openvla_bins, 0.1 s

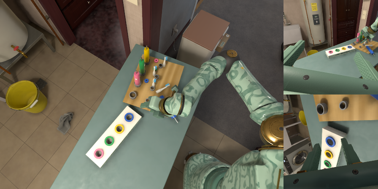R 27 59 821, -52 11 84, 80 40 45, 45. L 39 515 415, -51 -77 39, 84 -35 41, 110. Base. Camera 1781, -3 -36 -93

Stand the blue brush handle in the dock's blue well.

131 128 129 120 133 140 105 128 128 128 128 128 128 255 128 128 128
